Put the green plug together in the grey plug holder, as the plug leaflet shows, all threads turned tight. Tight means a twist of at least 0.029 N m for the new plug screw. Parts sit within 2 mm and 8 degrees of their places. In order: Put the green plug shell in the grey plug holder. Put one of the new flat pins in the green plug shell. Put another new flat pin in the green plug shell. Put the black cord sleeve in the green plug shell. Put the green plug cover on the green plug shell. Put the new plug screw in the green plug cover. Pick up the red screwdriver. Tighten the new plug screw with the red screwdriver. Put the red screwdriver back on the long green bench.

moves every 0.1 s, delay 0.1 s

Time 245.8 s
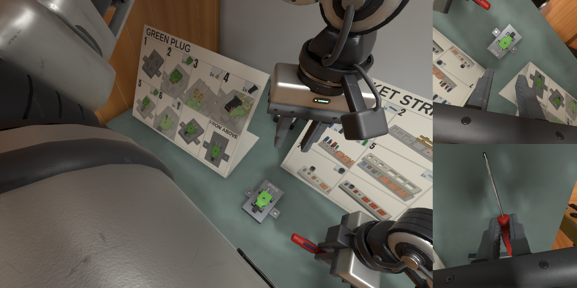C553 R553623269485598509448500415014e596574201 L529568301500600501402500521032e472505344 E546553

R500500500
hold
R500501500
R500506500
R500512500
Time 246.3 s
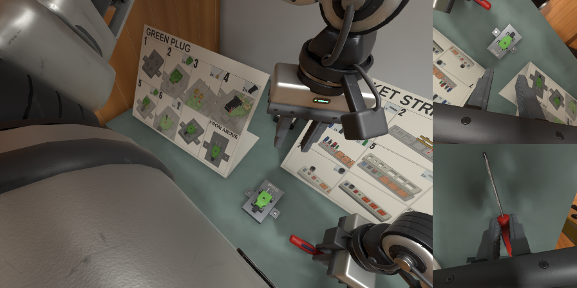C553 R553624269485598510448500415014e596574201 L529568301500600501402500521032e472505344 E546553

R500514500500501500500
R499513500
R499510500
R500508500
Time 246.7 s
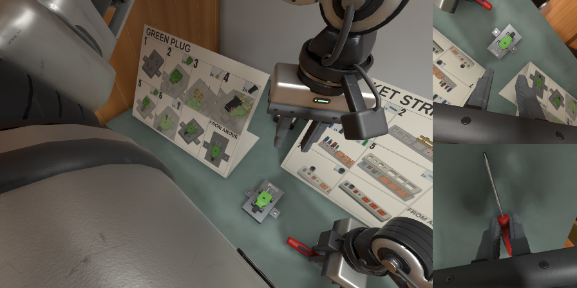C553 R553630269485598509447500415014e595576200 L529568301500600501402500521032e472505344 E546553

hold
R500501500
hold
hold
R500500500500500500520
